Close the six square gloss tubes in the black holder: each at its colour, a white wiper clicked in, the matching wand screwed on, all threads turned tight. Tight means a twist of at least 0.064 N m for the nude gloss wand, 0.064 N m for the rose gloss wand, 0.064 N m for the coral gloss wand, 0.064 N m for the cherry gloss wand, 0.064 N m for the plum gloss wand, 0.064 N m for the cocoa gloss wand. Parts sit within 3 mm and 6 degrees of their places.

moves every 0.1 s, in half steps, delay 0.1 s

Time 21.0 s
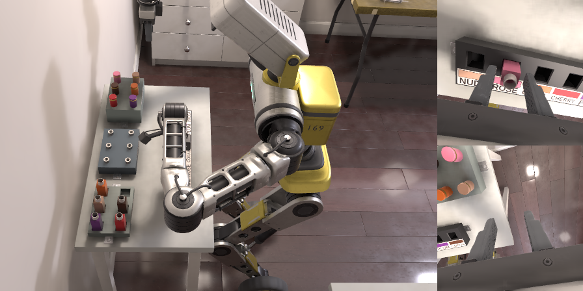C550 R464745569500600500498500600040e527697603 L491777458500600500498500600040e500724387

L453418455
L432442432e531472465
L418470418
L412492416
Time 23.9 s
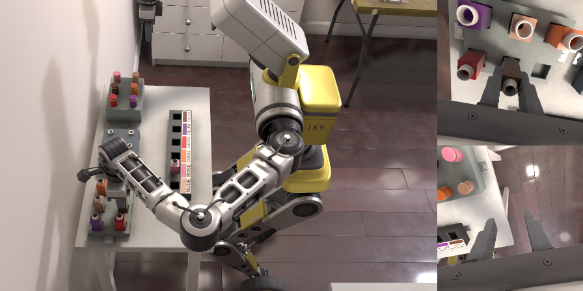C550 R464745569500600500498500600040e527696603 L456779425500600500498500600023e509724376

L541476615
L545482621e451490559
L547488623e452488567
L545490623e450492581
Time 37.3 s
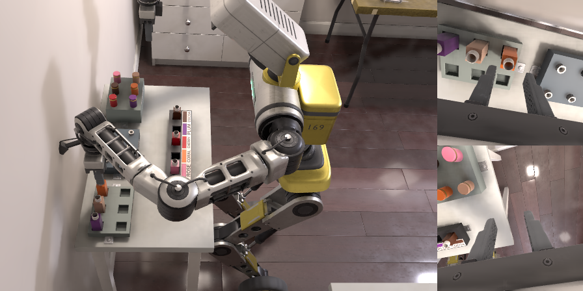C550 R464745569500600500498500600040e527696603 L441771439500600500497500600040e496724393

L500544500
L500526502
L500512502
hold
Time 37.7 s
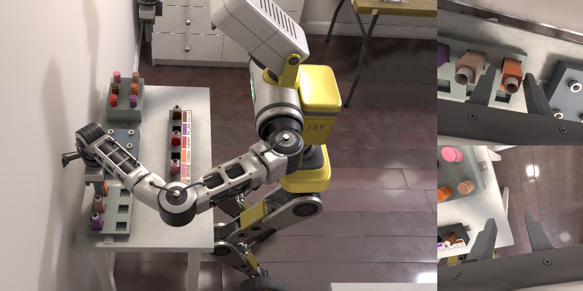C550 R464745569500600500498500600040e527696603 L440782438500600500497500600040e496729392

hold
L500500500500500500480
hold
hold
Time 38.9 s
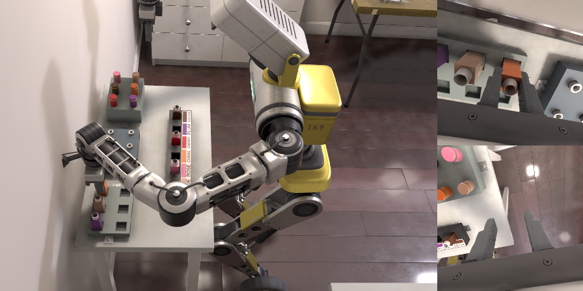C550 R464745569500600500498500600040e527696603 L440781438500600500497500600023e496729393

L537458525
L571462548
L591470560e506486488
L598478566
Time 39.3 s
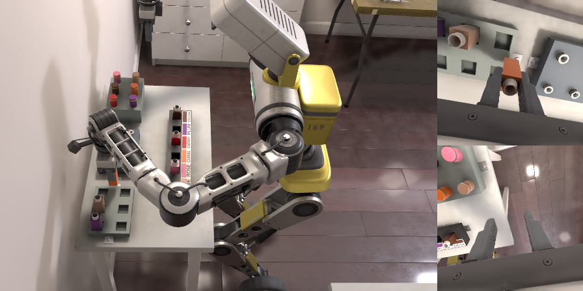C550 R464745569500600500498500600040e527696603 L450772445499600500498500600023e497726391

L604486570
L604488570
L602492568
L599498564
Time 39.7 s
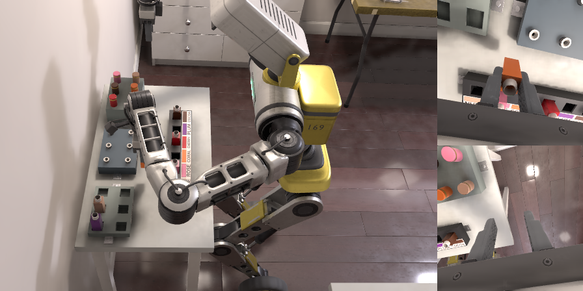C550 R464745569500600500498500600040e527696603 L472769460499600500497500600023e496725392

L585504556e483498532
L567506546
L545512531
L528516519
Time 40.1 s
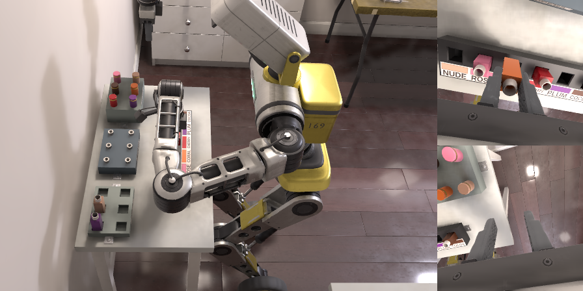C550 R464745569500600500498500600040e527695603 L487769470499600500497500600023e493724399

hold
L502502502
hold
hold
L500514500
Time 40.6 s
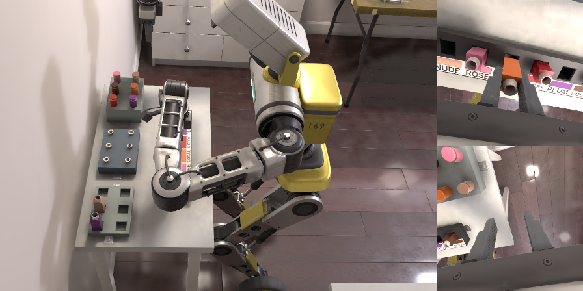C550 R464745569500600500498500600040e527695603 L491772472500600500497500600023e492726401

L500528500
L500538500
L500540500
L500532500
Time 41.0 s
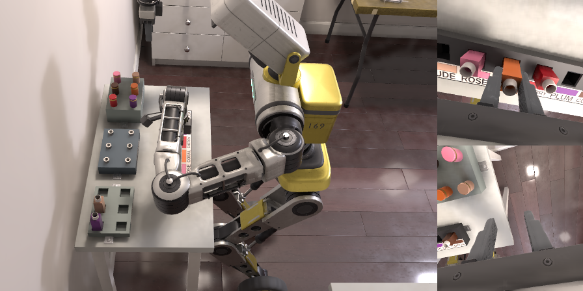C550 R464745569500600500498500600040e527695603 L491778472500600500497500600023e492729401

L500522500
L500510500
hold
hold
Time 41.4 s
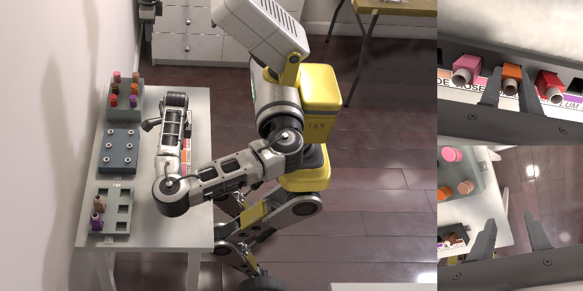C550 R464745569500600500498500600040e527695603 L491782472500600500497500600023e493731400

L500500500500500500517
hold
hold
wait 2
L500496500
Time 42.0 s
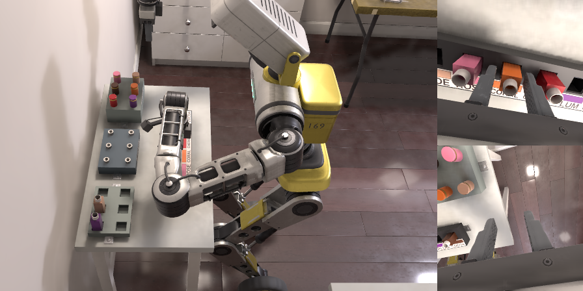C550 R464745569500600500498500600040e527695603 L491782472500600500497500600040e493731400

L500486500
L500470500
L494448496
L484422486
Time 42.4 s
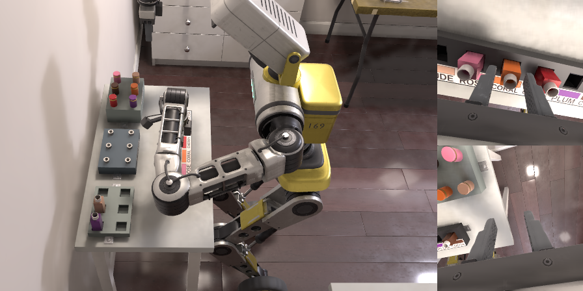C550 R464745569500600500498500600040e527695603 L491777472500600500497500600040e492730400

L465416467
L443428447e517458460
L428446430e527452451
L420462422e529460453
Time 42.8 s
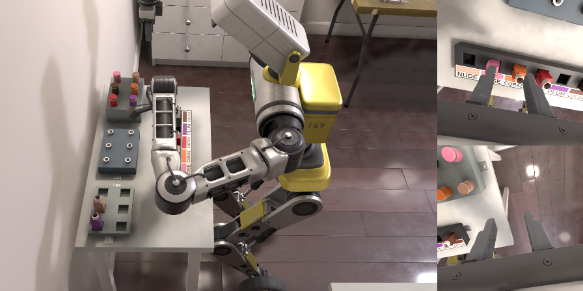C550 R464745569500600500498500600040e527695604 L482761464500600500497500600040e494721395

L416476418e527484459
L414488416e523496467
L412500418
L412510418
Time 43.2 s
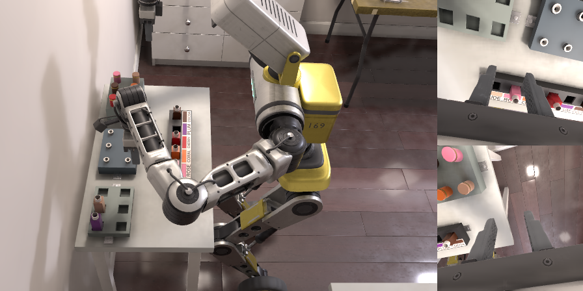C550 R464745569500600500498500600040e527695604 L466756448500600500497500600040e500716386

L416524420
L420542424
L431560436
L451578455
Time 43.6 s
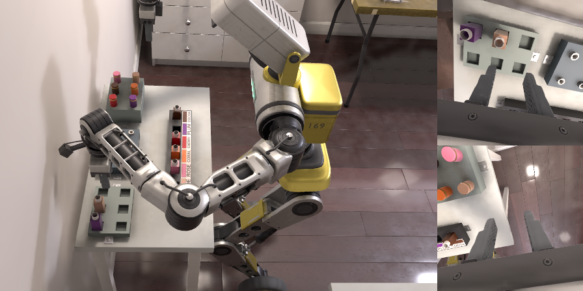C550 R464745569500600500498500600040e527695604 L447761431500600501497500600040e501719384

L473582475
L490574492e498524502
L498554500
L500534502
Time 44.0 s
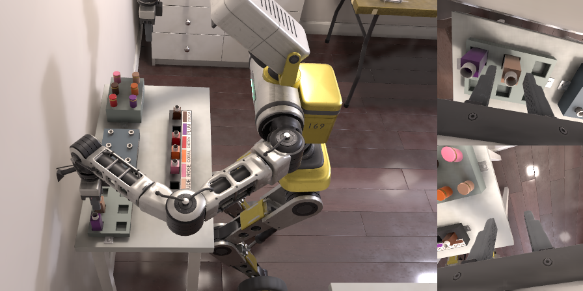C550 R464745569500600500498500600040e527695604 L440779424500600500497500600040e501725385

L500520502
hold
hold
hold
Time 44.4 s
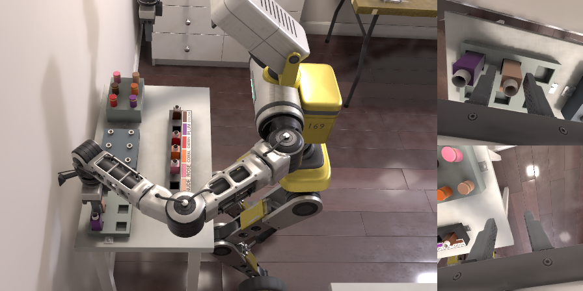C550 R464745569500600500498500600040e527695603 L440782424500600500497500600040e501727385

L502498502500496500500
L502498502500492500480
hold
hold
hold
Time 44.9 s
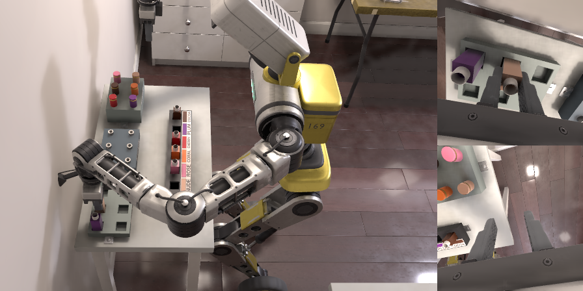C550 R464745569500600500498500600040e527695603 L441782425500600500494500600023e501727385

hold
L500500500500500500495
hold
L500498500
L500492500
L500478500
L506466502
L536460513
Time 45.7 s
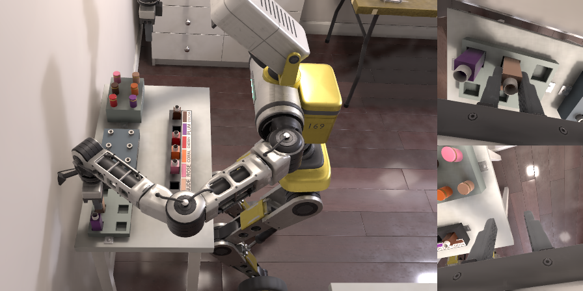C550 R464745569500600500498500600040e527695603 L441781425500600500494500600023e501726385

L567460526
L589468534
L601478540500502498500e527490471
L607484543e527490471
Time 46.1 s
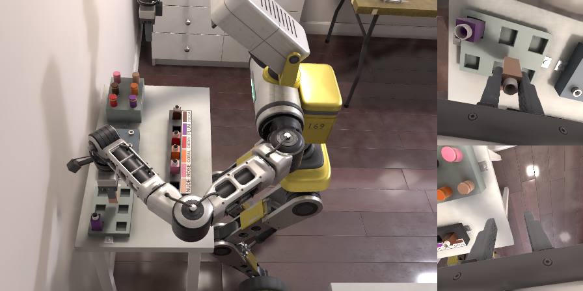C550 R464745569500600500498500600040e527695603 L453772429499600500494500600023e505724380

L609488543502502498500
L607494541500504498500
L599496538
L585502532500502498500
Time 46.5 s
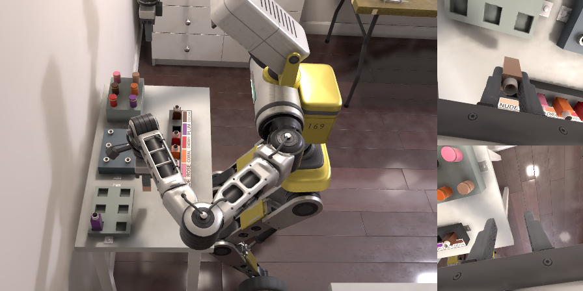C550 R464745569500600500498500600040e527695603 L476769438499600500496500600023e510722375

L567508526
L544512519
L524514511
L510510504
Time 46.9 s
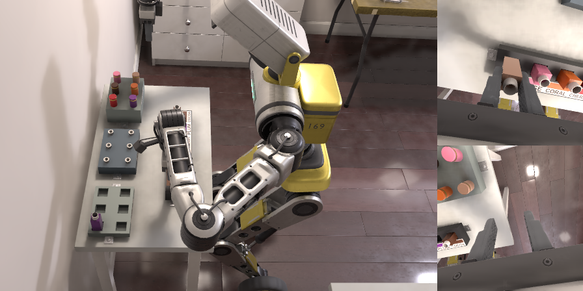C550 R464745569500600500498500600040e527695603 L490770444500600500497500600023e510723375

hold
hold
hold
L502512500
L502528500
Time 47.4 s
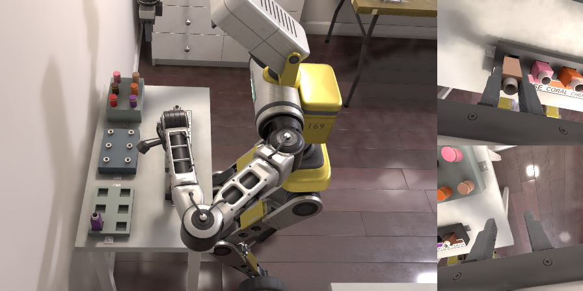C550 R464745569500600500498500600040e527695603 L492772444500600500497500600023e510724375

L502538500
L500540500
L500532500
L500522500
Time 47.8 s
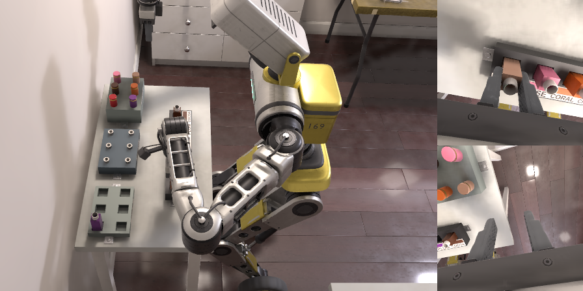C550 R464745569500600500498500600040e527695603 L492778444500600500497500600023e510727375

L500512500
hold
hold
L500500500500500500517
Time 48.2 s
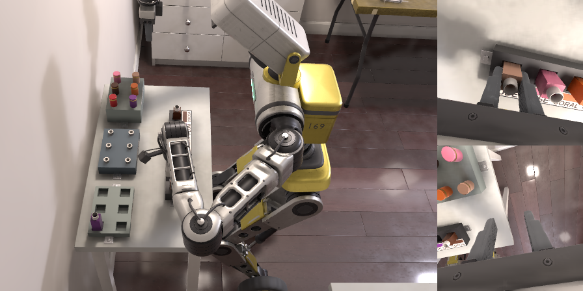C550 R464745569500600500498500600040e527695603 L492782444500600500497500600023e510729375

hold
hold
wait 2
L500496500
L500486500e500484496
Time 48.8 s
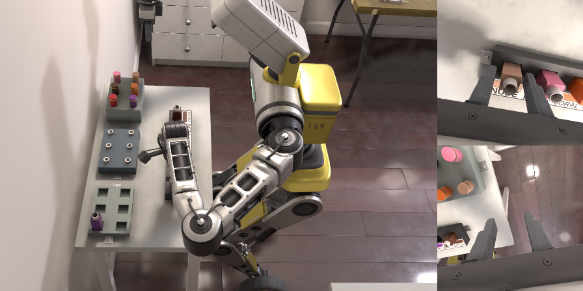C550 R464745569500600500498500600040e527695603 L492782444500600500497500600040e510729375

L500470500e498478500
L492446496
L480420488
L459416471
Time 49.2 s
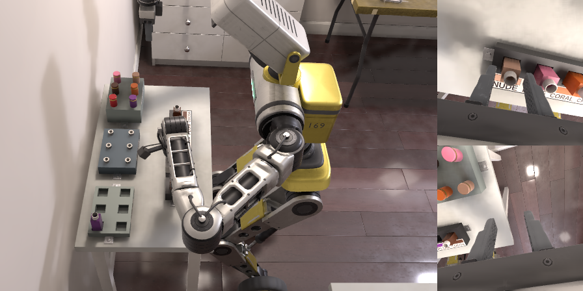C550 R464745569500600500498500600040e527695604 L492777444500600500497500600040e510725375

L431432454
L411456442
L401476436
L400492432
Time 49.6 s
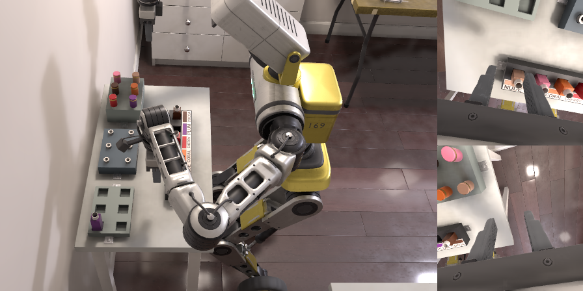C550 R464745569500600500498500600040e527695604 L481761437500600500497500600040e512719373

L398504432
L400518432e486500514
L402532434
L411548442
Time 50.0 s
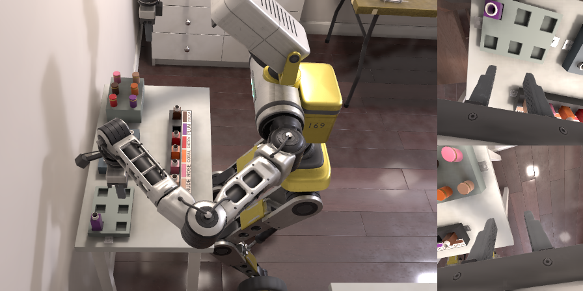C550 R464745569500600500498500600040e527695604 L456760421501600500497500600040e510719375

L431568454
L455578471
L480574488
L494558498
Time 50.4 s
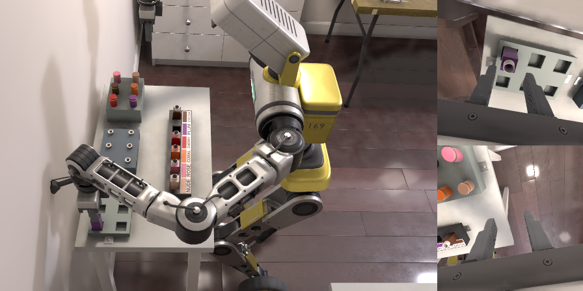C550 R464745569500600500498500600040e527695604 L441773411501600500497500600040e506724379

L500538502
L500520502
hold
L500502500
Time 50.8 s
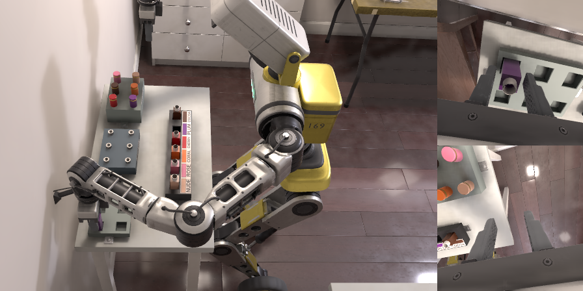C550 R464745569500600500498500600040e527695604 L441782410500600500497500600040e506727379

hold
hold
L500500500500500500480
hold
hold
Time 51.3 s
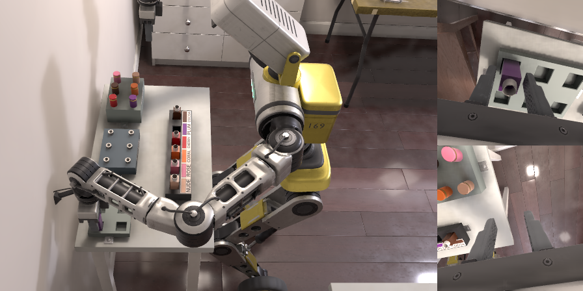C550 R464745569500600500498500600040e527695604 L441782410500600500497500600038e506728379

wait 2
L500500500500500500495
L500498500
L500496500
L500484500
L502466502
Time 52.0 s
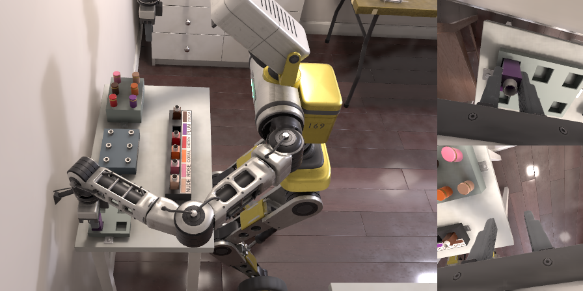C550 R464745569500600500498500600040e527695604 L441782410500600500497500600023e506728379

L513454524e500476498
L534450565e496476502
L552454595e492480508
L559460607
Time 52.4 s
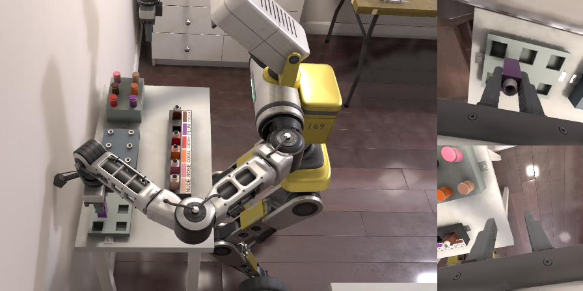C550 R464745569500600500498500600040e527695603 L444773417500600500497500600023e506723379

L561464611
L563470612
L561472613
L561474613
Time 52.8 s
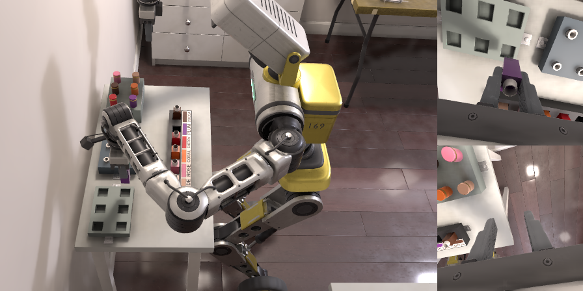C550 R464745569500600500498500600040e527695603 L459764443500600499497501600023e501721384

L561476615e463484561
L563480616e462482571
L563488616e464484579
L563492614
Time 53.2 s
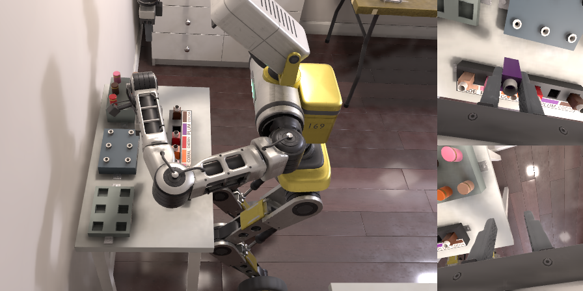C550 R464745569500600500498500600040e527695603 L473760468500600499497501600023e493718398

L563500614
L561512611
L552530597
L538546571
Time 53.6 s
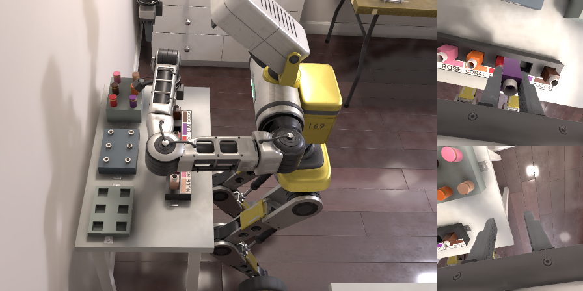C550 R464745569500600500498500600040e527695603 L485760490500600499497501600023e487716419

L523550543
L510542518
L502528504
hold
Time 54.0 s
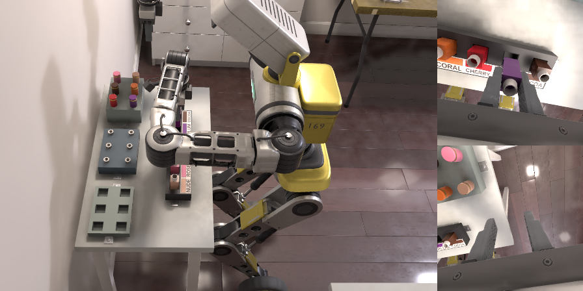C550 R464745569500600500498500600040e527695603 L490771501500600500497500600023e486721429

hold
hold
hold
L498514500
L498528500
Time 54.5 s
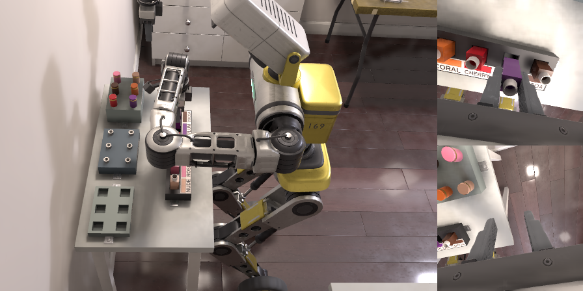C550 R464745569500600500498500600040e527695603 L490772500500600500497500600023e486722429

L500538500
L500540500
L500534500
L500522500
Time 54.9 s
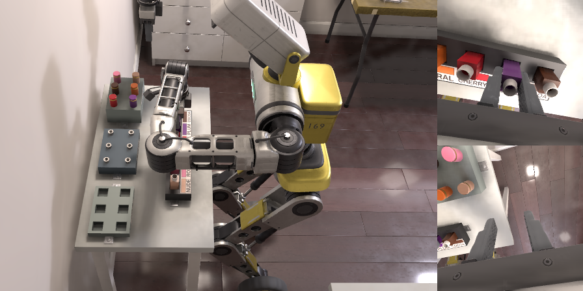C550 R464745569500600500498500600040e527695603 L490779500500600500497500600023e486726429

L500510500
hold
hold
hold
L500500500500500500510
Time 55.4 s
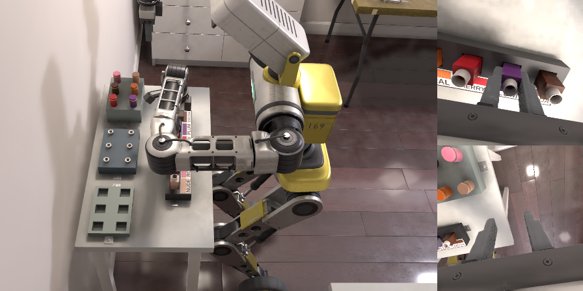C550 R464745569500600500498500600040e527695603 L490782500500600500497500600023e486728428

L500500500500500500507
hold
hold
L500498500
L500496500
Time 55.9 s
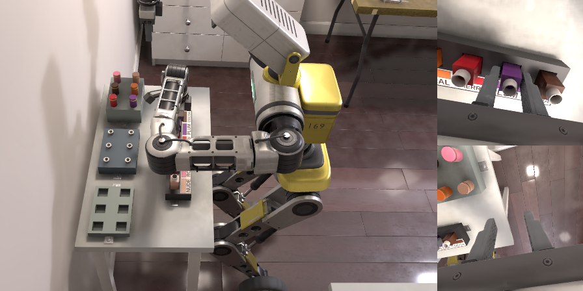C550 R464745569500600500498500600040e527695603 L490782500500600500497500600030e486728428

L500484500
L500470500e498476498
L484452498
L458434491
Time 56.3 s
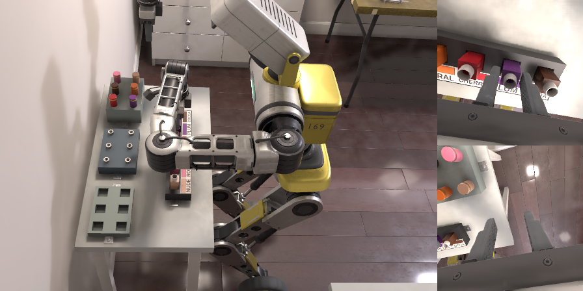C550 R464745569500600500498500600040e527696603 L490777500500600500497500600030e486725428

L428446482
L400486478
L391522475
L397544476
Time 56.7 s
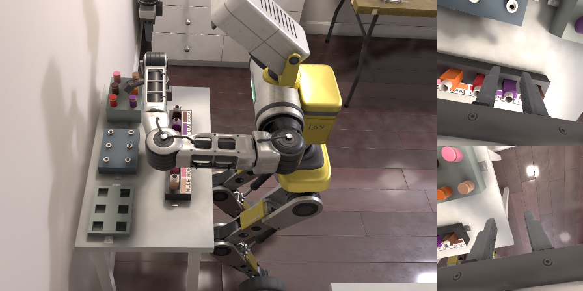C550 R464745569500600500498500600040e527696603 L476769497500600500497500600030e486720426

L416550480
L438548487
L462540493e502512504
L480530498
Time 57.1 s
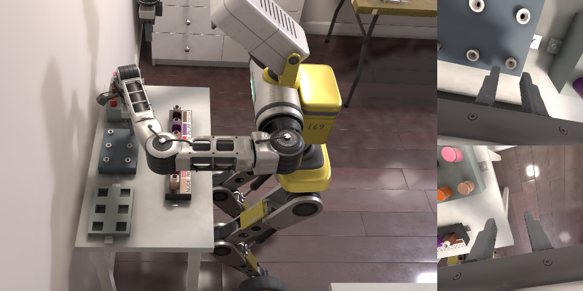C550 R464745569500600500498500600040e527696603 L456780493501600500497500600030e486725427

L492520498
hold
hold
hold
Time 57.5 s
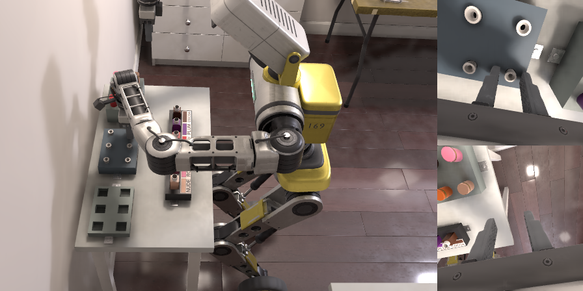C550 R464745569500600500498500600040e527695603 L455783492500600500497500600030e486727427

L500500500500500500470
hold
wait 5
L500498500
L500488502
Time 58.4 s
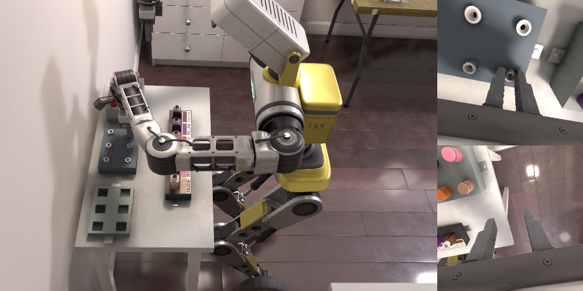C550 R464745569500600500498500600040e527695603 L455783492500600500497500600015e486727427

L502474502
L518460512
L545448527
L571446544
